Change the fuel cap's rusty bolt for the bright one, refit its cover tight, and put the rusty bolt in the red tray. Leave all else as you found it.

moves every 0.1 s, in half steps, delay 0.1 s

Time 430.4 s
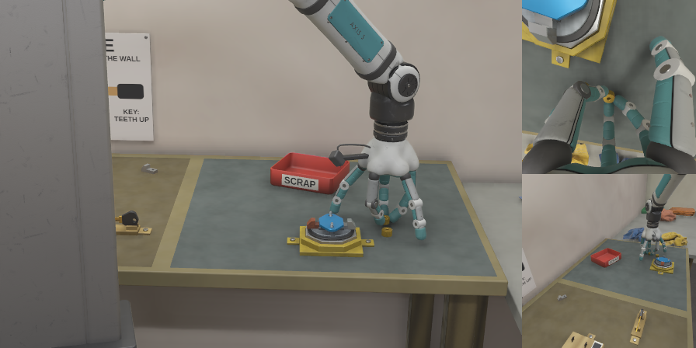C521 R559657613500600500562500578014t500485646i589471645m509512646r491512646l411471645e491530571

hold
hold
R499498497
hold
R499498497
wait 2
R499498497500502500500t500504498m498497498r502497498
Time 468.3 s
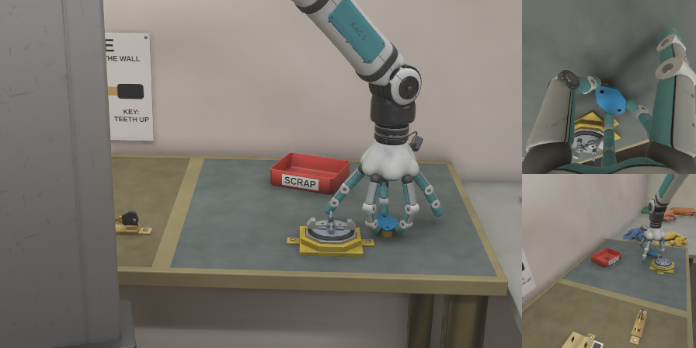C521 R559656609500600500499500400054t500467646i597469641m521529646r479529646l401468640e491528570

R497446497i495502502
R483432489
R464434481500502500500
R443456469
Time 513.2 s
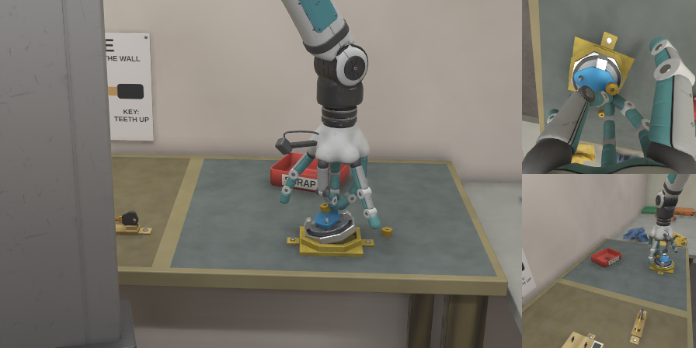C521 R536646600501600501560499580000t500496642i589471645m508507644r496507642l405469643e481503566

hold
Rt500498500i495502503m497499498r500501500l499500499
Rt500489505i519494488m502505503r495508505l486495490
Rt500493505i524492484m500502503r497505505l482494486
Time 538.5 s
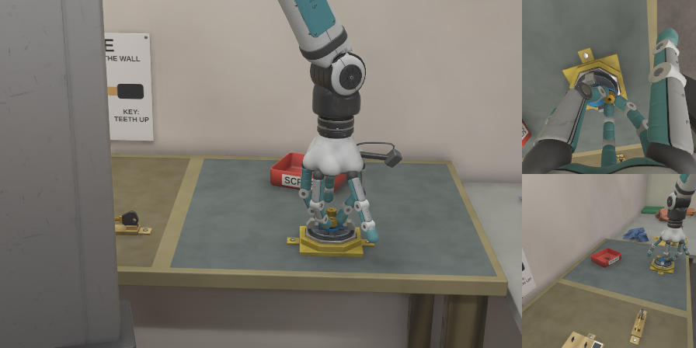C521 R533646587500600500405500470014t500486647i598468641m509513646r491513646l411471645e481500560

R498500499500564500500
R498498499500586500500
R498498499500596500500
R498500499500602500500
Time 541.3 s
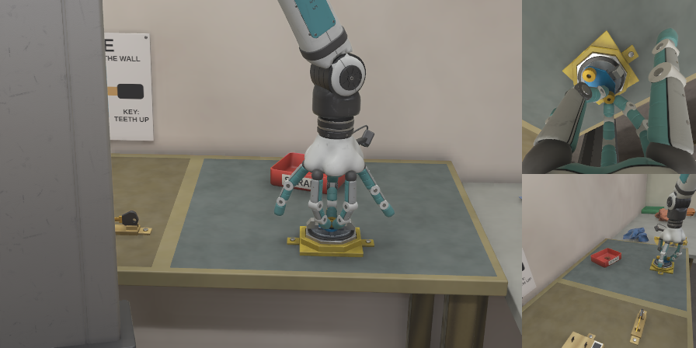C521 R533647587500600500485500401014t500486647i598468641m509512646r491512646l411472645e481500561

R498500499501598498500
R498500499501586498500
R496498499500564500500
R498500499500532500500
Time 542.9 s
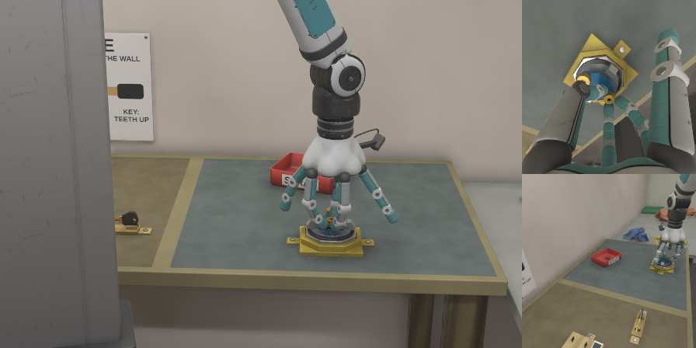C521 R533647587500600500479500402021t500482647i598468641m511515646r489515646l410471644e481500560

R498498499500396500500t500499500i506498496l486495492
R498498499500396500500i511496491l484495490
R498498499500396500500i508497494l486495490
R498498499500396500500i506498495l490496492
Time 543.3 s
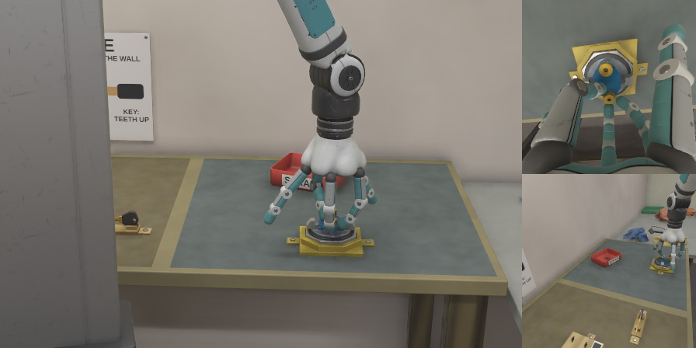C521 R533647587500600500554500416024t500480647i604466637m512516647r488516647l397467637e481500561

R498498499500396500500i507498494l493498494
R498498499500396500500
R498498499500396500500l498499498
R498498499500396500500i502499498l499499499
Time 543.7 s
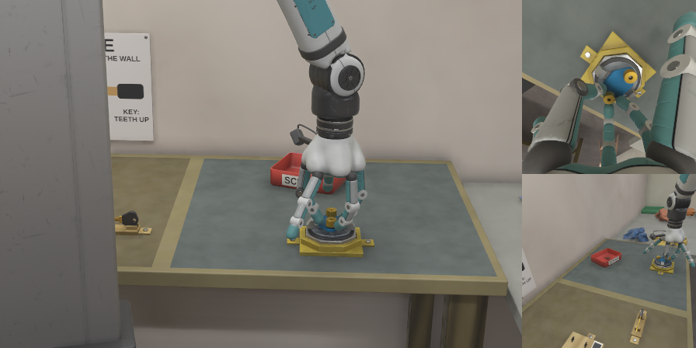C521 R533647587500600500597500478024t500480647i611464631m512516647r488516647l388464630e481500561

R499498497500396500500
R499498497500396500500
R498498499500396500500
R498498499500396500500
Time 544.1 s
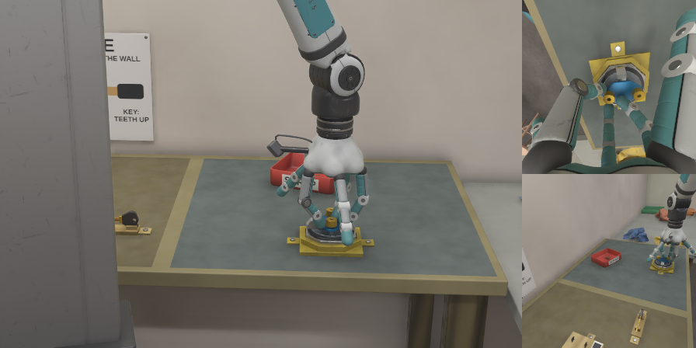C521 R533647587500600500585500553024t500480647i612463630m512516647r488516647l388463629e481500560

R498498499500394500500
R498498499500396500500
R498498499500396500500
R498498499498396499500
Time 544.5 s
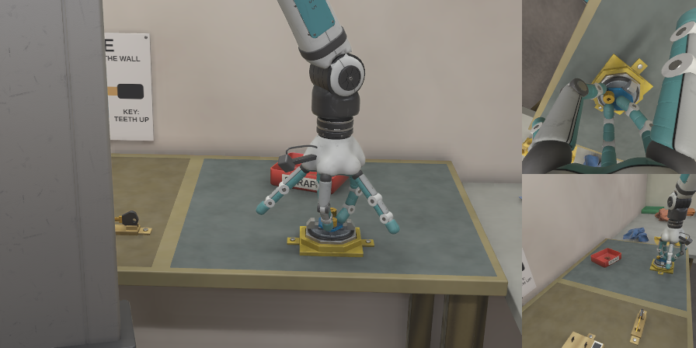C521 R533647587500600500523500597024t500480647i612463629m512516647r488516647l388463629e481500560

R498498499498396499500
R498498499500396500500
R500498500500396500500
R500498500500396500500
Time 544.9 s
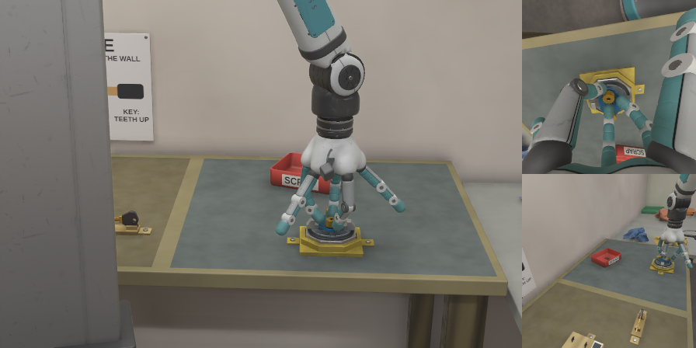C521 R533647587500600500448500585024t500480647i612463629m512516647r488516647l388463629e481500560

R498498499500396500500
R498498499500396500500
R498498499500396500500
R498498499500396500500
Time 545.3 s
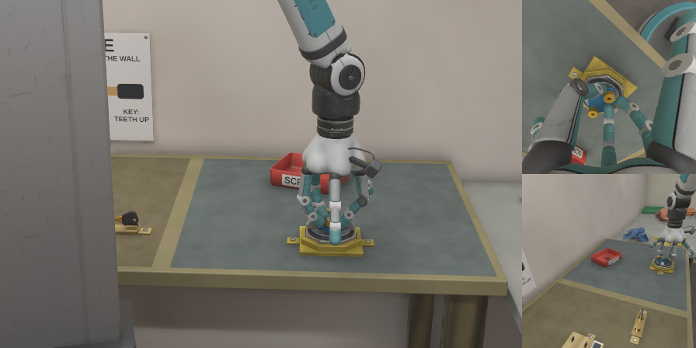C521 R533646587500600500403500524024t500480647i612463629m512516647r488516647l388463629e481500560

R498498499500406500500t500503500m499498500r501499500
R498498499500446500500t500506500m497496500r503496500
R498498499500486500500
R498498499500510500500t500506500m497496500r503496500
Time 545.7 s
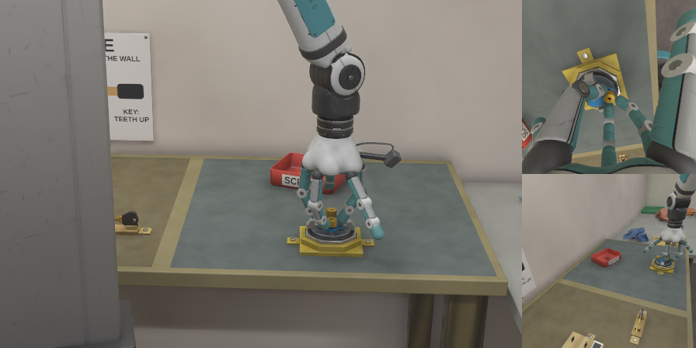C521 R533646587500600500404500471019t500483647i612463629m511514647r489515647l388463629e481500561

R498498499500526500500t500500499m499500500r503496500
R498498499500558500500t500500499r503496500
R498500499500590500500t500505497m497497498r502498498
R499500497501602498500t500509496i498501502m496494496r502496496l504502503
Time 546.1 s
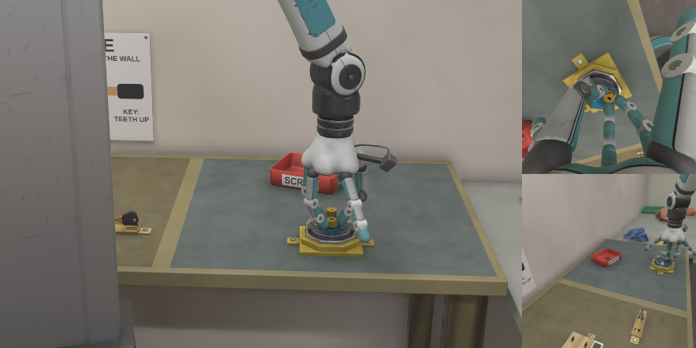C521 R533646588500600500400500503016t500483647i612463629m510514647r492512648l388463629e481500561

R499498497501604498500t500512494i494502505m494492495r503493495l506502505
R498498499500604500500t500511495m495493496l506502505
R498498499500604500500i494502505l506502505
R498498499500604500500i494502505m496493496l506502505
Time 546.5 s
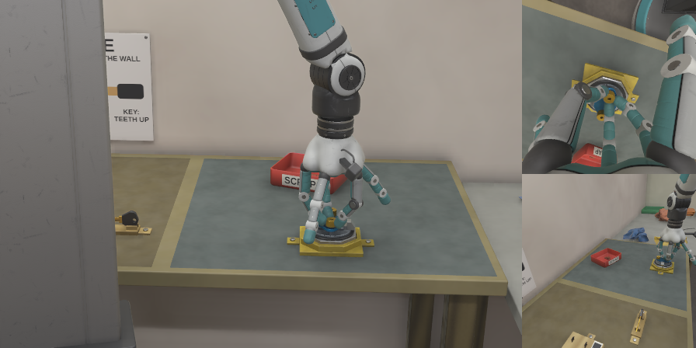C521 R533647587500600500431500572014t500486647i607465634m509513646r492512646l393465634e481500560

R498498499500606500500i494502505l506502504
R498498499500606500500i494502504r503492496l506502504
R498498499500604500500i494502504m496492496l506502504
R498498499500604500500i495502503l507502504
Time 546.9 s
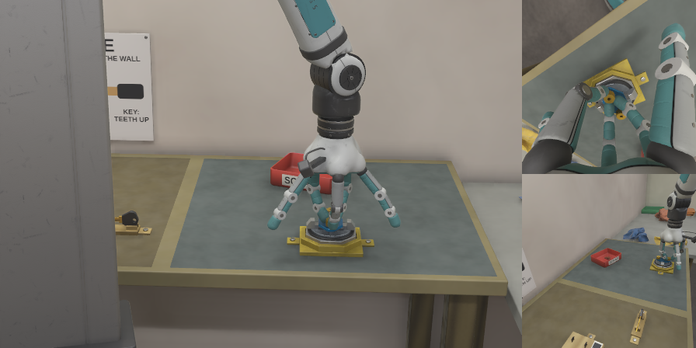C521 R533647587500600500502500600014t500486647i601467639m509513647r491512646l400467639e481500560

R498498499500604500500i494502504l507502504
R497498501501604498500i494502503l507502504
R497498501501604498500l506502503
R498498499500604500500
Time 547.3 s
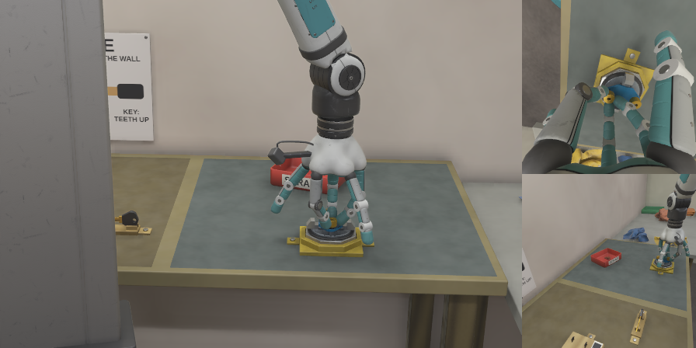C521 R533647587500600500572500570014t500486647i594470643m508512647r491512646l408470643e481500560

R498498499500604500500i496501502m497493496
R498500499500604500500
R498498499500604500500
R498498499501604498500
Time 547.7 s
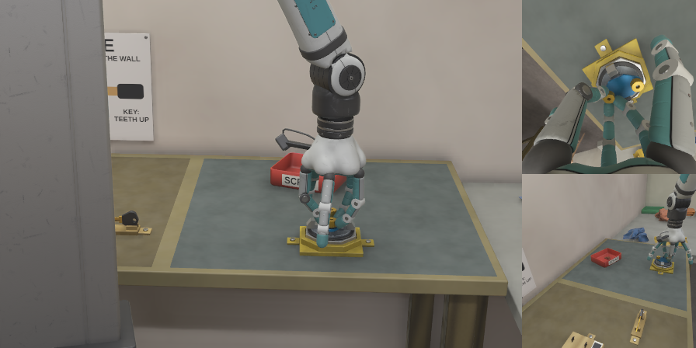C521 R533647587500600500600500499014t500486647i590471645m508513647r491512647l411471645e481500561

R498500499501606498500
R498498499500606500500
R498498499500604500500
R500500500500604500500
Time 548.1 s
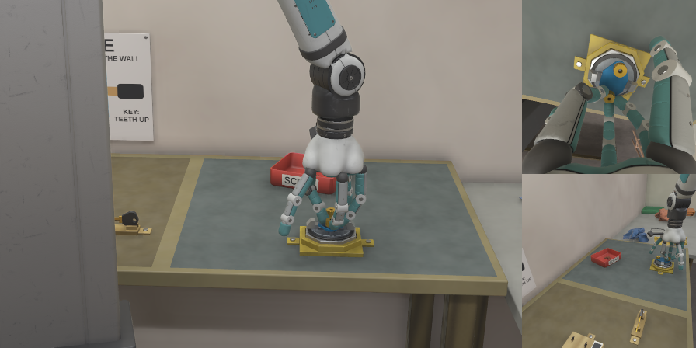C521 R533647587500600500570500429014t500486647i589471645m509513647r491512647l411471645e481500560

R498498499501604498500
R498498499501604498500
R498500499500604500500
R498500499500604500500
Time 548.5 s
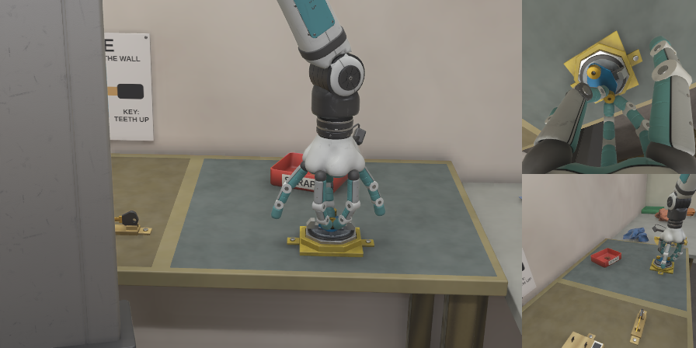C521 R533647587500600500500500400014t500486647i589471645m509513647r491512647l411471645e481500560

R498498499500604500500
R498498499500604500500
R498500499500592500500
R498498499500554500500
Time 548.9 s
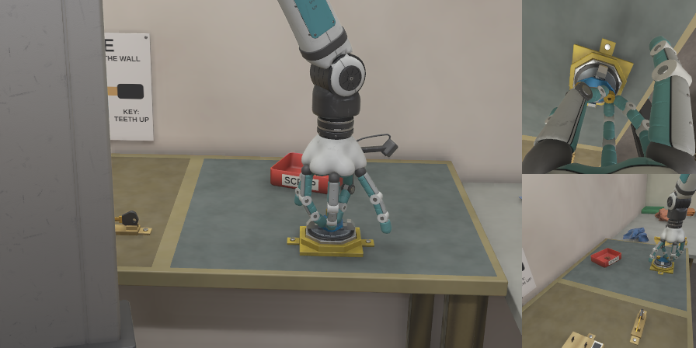C521 R533647587500600500431500428014t500486647i589471645m509513647r491512646l411471645e481500560

hold
Rt500508496m498493497r502493497
Rt500507496m498494497r501494497
Rt500505498m499496498r501496498
R498500499498496499500t500501499m499499499r500499499
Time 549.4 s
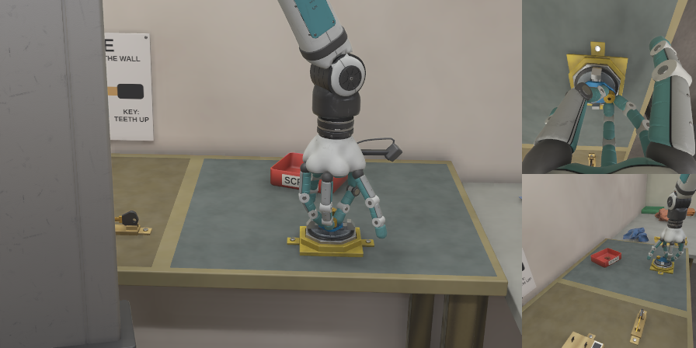C521 R533647587500600500421500439014t500485647i589471645m509513647r491512647l411471645e481500560

R498500499498492499500t500500499m500501500r500501500
R498498499500488500500t500499500
R498498499500472500500m501501500r499501500
R498498499500438500500t500499500r499501500
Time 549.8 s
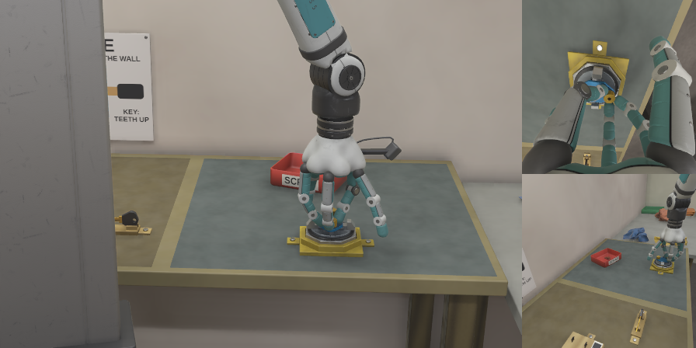C521 R533647587500600499426500433017t500484647i589471645m509514647r491513647l411471645e481500561

R498500499500410500500t500497500m503503500r498503500
R499498497502398501500t500494499i510497495m503503500r498503500l490497495
R498498499502396501500t500496499i513496492l484495491
R500498500500396500500i517495489m501501500l484495490
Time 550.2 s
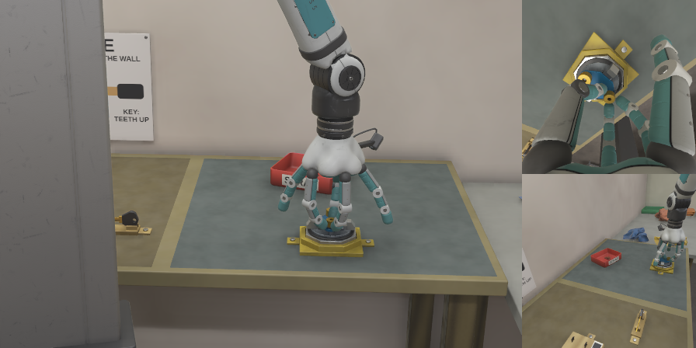C521 R533647587500600500483500402024t500480647i594470643m512516647r489516647l407469643e481500561

R498498499500396500500i514495489l487496491
R498498499500396500500t500501500i511496491l491497492
R498498499500396500500i507498494l493498494
R498498499500394500500
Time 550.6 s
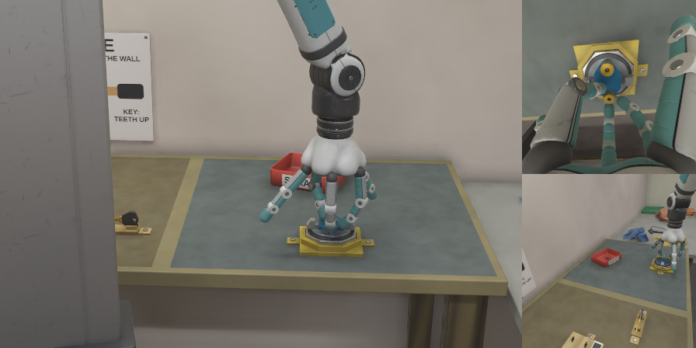C521 R533647587500600500557500418026t500479646i609464632m512517647r488516647l391464632e481500561

R498498499500396500500
R498498499500396500500i501499499
R498498499500396500500l499500499
R499498497500396500500
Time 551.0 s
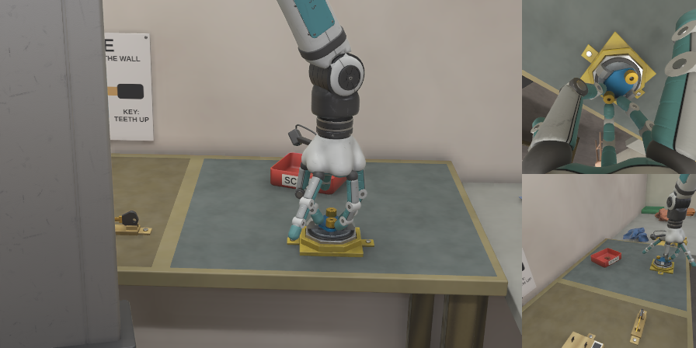C521 R533647588500600500598500482025t500480646i612464630m512517647r488516647l388464630e481500561

R499498497500396500500i501500500
R498498499500396500500
R498498499499396502500
R498498499499396502500
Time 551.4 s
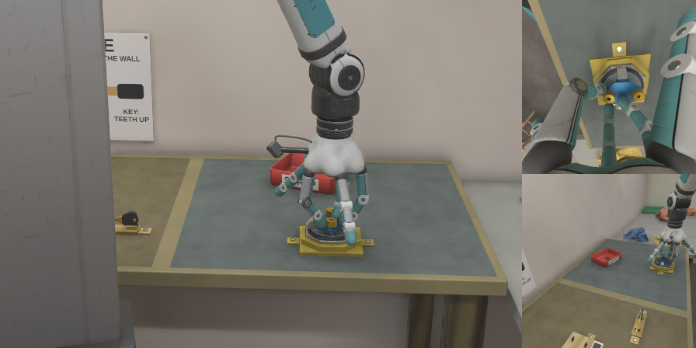C521 R533647587500600500583500556025t500480646i613463629m512517647r488516647l387464629e481500560

R500498500500396500500i501500499
R498498499500396500500
R498498499500396500500
R498498499500396500500
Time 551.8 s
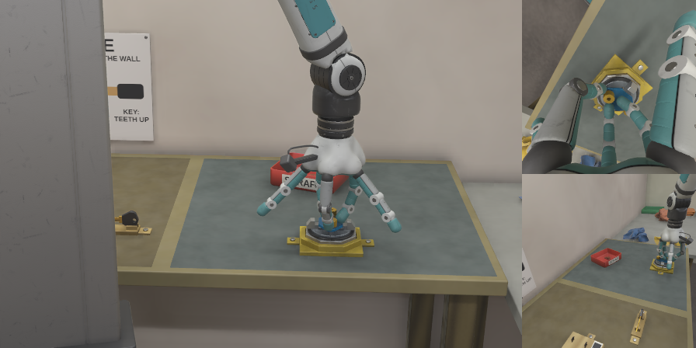C521 R533647587500600500519500598025t500480646i611464631m512517647r488516647l387464629e481500560

R498498499500396500500
R498498499500396500500
R498498499500396500500
R498498499500396500500
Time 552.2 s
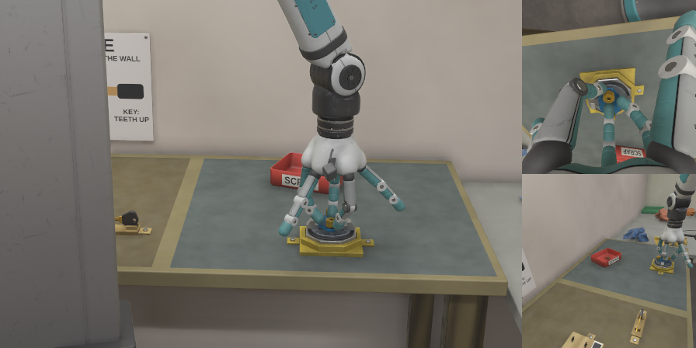C521 R533647587500600499445500583025t500480646i611464631m512517647r488516647l387464629e481500561

R498498499500396500500
R498498499500396500500
R498498499502394501500
R498498499502394501500
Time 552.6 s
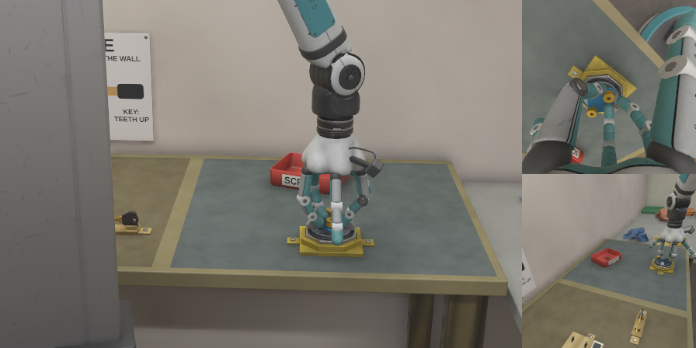C521 R533647587500600499402500520025t500480646i611464631m512517647r488516647l387464629e481500561

R498498499500414500500t500502500m498497500r502498500
R498498499500456500500t500505500m497495500r503496500
R498498499500492500500m497495500r503496500
R499498497501512498500t500505500m496495500r503495500
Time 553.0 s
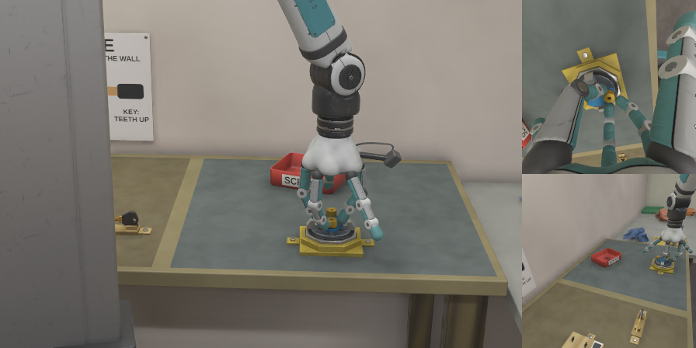C521 R533646587500600500404500471020t500483647i611464631m511514647r490515647l387464629e481500561

R498498499501532498500t500499500m496495500r503495500
R498498499500566500500t500501500m499498499r501499500
R498500499500594500500t500504498i501500499m497496497r502497498l501500501
R500500500500604500500t500509496i498500501m496495496r503495496l505501505
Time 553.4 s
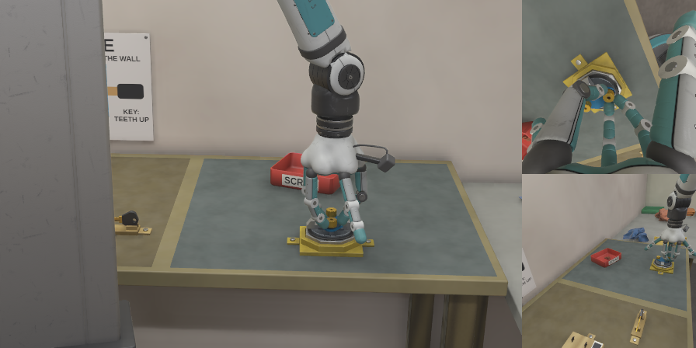C521 R533646587500600500400500507016t500483647i611464631m510512648r492512648l387464629e481500560

R500500500500604500500t500510495i495501504m494494495r504493495l506502505
R498498499500604500500i493502505l506502505
R498498499500604500500i495502504l506502505
R498498499500604500500i497501502r503493496l506502505
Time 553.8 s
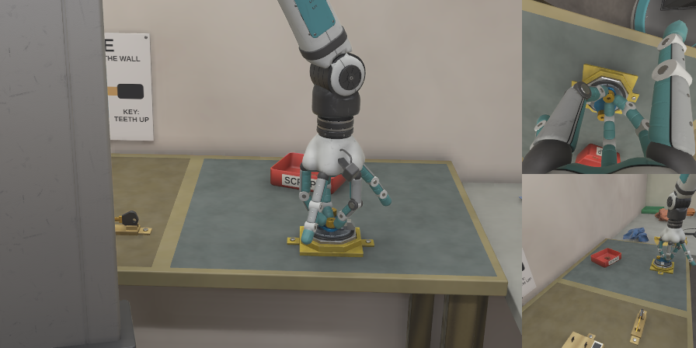C521 R533647587500600500434500575014t500485647i602467638m509511647r492512647l393465634e481500560

R498498499500604500500i499500500l506502505
R498498499500604500500l506502504
R498498499500604500500l506502504
R498498499498606499500
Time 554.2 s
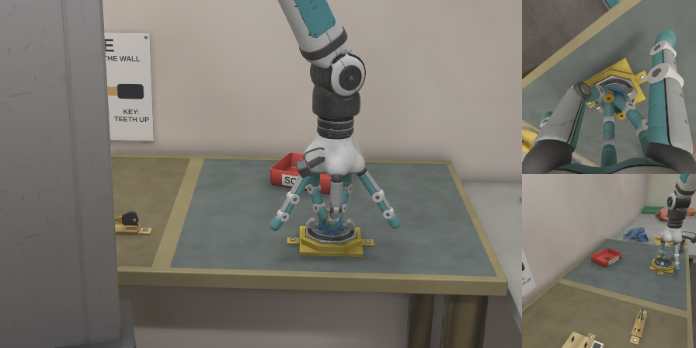C521 R533647587500600500505500600014t500485647i596468642m509512647r491512647l400468640e481500560

R498498499498606499500i504499497l505502503
R498498499501604498500
R499498497501604498500
R499498497500604500500i504499497m496494496l503501501
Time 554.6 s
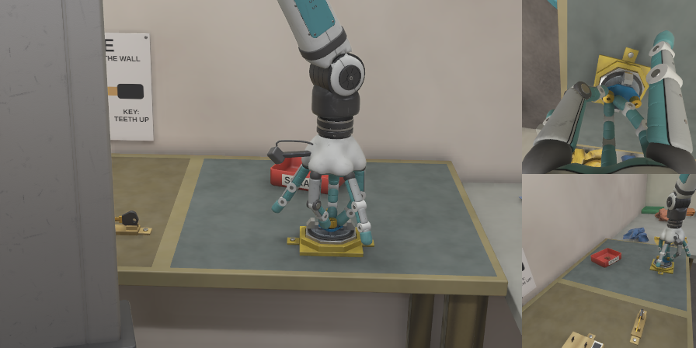C521 R533647587500600500574500567014t500485647i595469643m508512647r491512647l405469643e481500561

R498498499500604500500
R498498499500604500500l503501501
R498498499501604498500l504501502
R498498499501604498500
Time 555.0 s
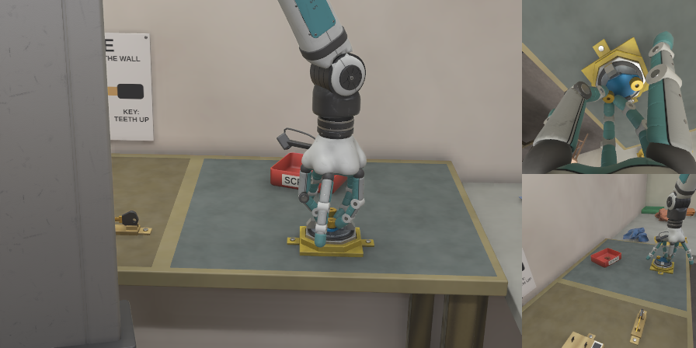C521 R533647587500600499600500495014t500485647i595469643m509512647r491512647l408471644e481500561

R498498499500604500500
R498498499500604500500
R498498499501604498500
R498498499501604498500
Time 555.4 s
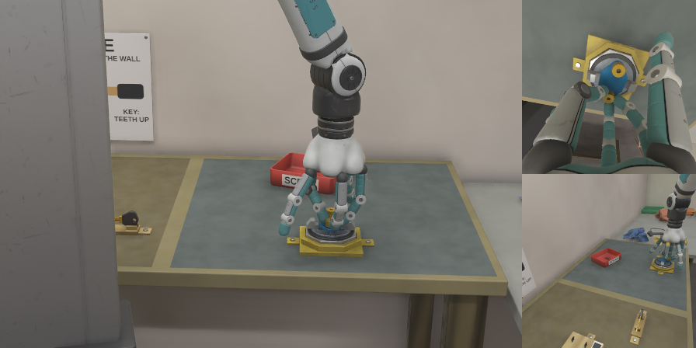C521 R533647587500600499568500427014t500485647i595469643m509512647r491512647l411471645e481500561

R498498499500606500500
R498498499500606500500
R498498499501604498500
R498498499501604498500
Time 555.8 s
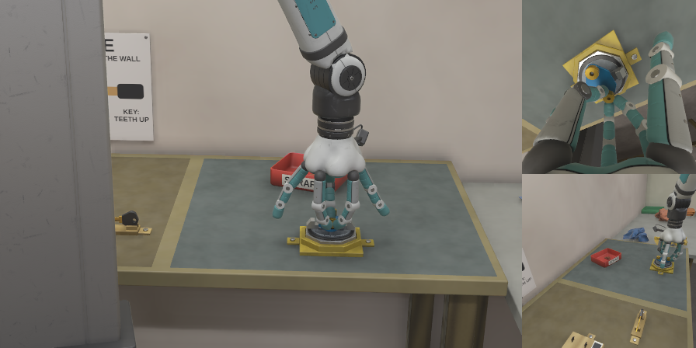C521 R533647587500600500496500400014t500485647i595469643m509512647r491512647l411471645e481500561

R497498501500604500500
R497498501500604500500
R498498499500584500500
R498498499500544500500
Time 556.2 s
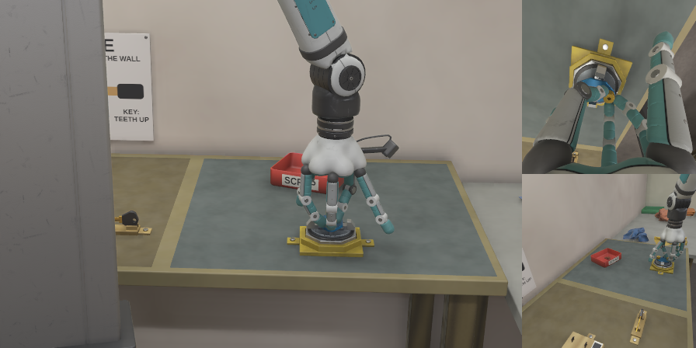C521 R533647587500600500428500430014t500485646i595469643m509512647r492512647l411471645e481500561

hold
hold
R498498499500498500500t500507496m496496497
R498498499500494500500t500503499i502499499m498498499r501498499
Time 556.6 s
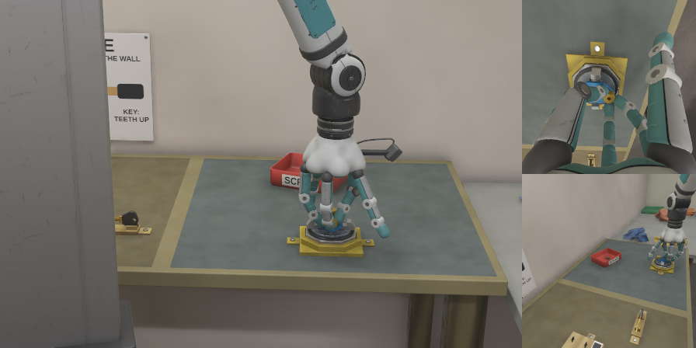C521 R533647587500600500421500439014t500485646i595469643m509512647r492512647l411471645e481500560

R498498499501488498500t500499500i501500500m501500500r500501500
R498498499501476498500m501500500
R498498499500446500500t500499500m501501500r499501500
R498500499499414502500t500499500
